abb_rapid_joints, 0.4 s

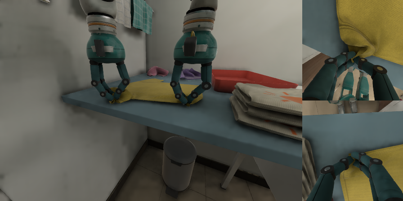R joints 103 35 -71 95 88 -92 -2, 463 10 24, 1 0 -100, 11 99 0, 0, tips 0 -6 145, 12 5 147, -12 6 147. L joints 149 -23 142 121 -97 -70 49, 423 215 25, 0 1 -100, 32 -95 -1, 0, tips 0 10 145, 12 -1 146, -12 -3 146. Torso joints 431. Base. Head 17 23. Camera 191 27 122, 88 27 -39, 29 -96 0
T_ROB_R: MoveAbsJ [103.3,35.1,-70.6,95.0,87.9,-91.8,-1.9], vmax, fine, tool0;
T_ROB_R: g_MoveTo 0.0;
T_ROB_R: Set_thumb [0.0,-6.5,145.3];
T_ROB_R: Set_index [11.5,4.7,146.9];
T_ROB_R: Set_middle [-11.5,6.4,147.1];
T_ROB_L: MoveAbsJ [148.9,-23.3,141.9,120.6,-97.4,-70.0,49.0], vmax, fine, tool0;
T_ROB_L: g_MoveTo 0.0;
T_ROB_L: Set_thumb [0.0,10.0,144.9];
T_ROB_L: Set_index [11.5,-1.1,146.4];
T_ROB_L: Set_middle [-11.5,-2.6,145.6];
Set_torso [431.1];
Set_base [0.0,0.0,0.0];
Set_head [17.1,23.0];

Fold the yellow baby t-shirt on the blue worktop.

T_ROB_R: MoveAbsJ [103.0,35.0,-70.8,94.9,87.6,-91.5,-1.9], vmax, fine, tool0;
T_ROB_R: g_MoveTo 33.9;
T_ROB_R: Set_thumb [0.0,-27.8,145.2];
T_ROB_R: Set_index [11.5,26.8,145.8];
T_ROB_R: Set_middle [-11.5,27.3,146.2];
T_ROB_L: MoveAbsJ [148.5,-23.4,142.1,120.6,-96.9,-69.7,48.9], vmax, fine, tool0;
T_ROB_L: g_MoveTo 33.8;
T_ROB_L: Set_thumb [0.0,27.8,145.2];
T_ROB_L: Set_index [11.5,-26.6,145.6];
T_ROB_L: Set_middle [-11.5,-27.4,146.0];
